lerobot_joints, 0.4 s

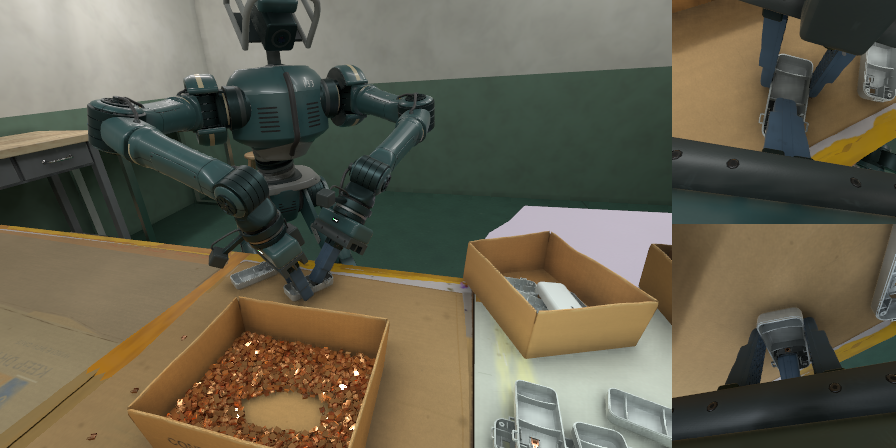R joints 93 34 -111 73 -64 63 111, 551 -159 15, -3 32 -95, -99 -16 -3, 40. L joints 84 6 -101 64 -69 43 -34, 548 -120 23, 9 -62 -78, -99 -16 1, 0. Torso joints 265. Camera 1033 -291 362, -83 37 -42, 43 90 -7
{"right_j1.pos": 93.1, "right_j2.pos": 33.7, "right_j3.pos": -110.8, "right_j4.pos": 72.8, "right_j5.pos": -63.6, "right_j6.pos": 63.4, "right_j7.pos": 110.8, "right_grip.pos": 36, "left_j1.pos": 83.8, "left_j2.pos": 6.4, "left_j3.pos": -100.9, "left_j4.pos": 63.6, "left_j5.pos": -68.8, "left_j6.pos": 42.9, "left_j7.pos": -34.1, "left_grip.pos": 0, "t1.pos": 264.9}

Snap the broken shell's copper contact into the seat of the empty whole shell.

{"right_j1.pos": 91.4, "right_j2.pos": 33.6, "right_j3.pos": -111.8, "right_j4.pos": 73.0, "right_j5.pos": -64.4, "right_j6.pos": 62.4, "right_j7.pos": 110.6, "right_grip.pos": 1, "left_j1.pos": 83.8, "left_j2.pos": 5.4, "left_j3.pos": -101.2, "left_j4.pos": 62.2, "left_j5.pos": -68.7, "left_j6.pos": 44.1, "left_j7.pos": -34.1, "left_grip.pos": 0, "t1.pos": 263.8}
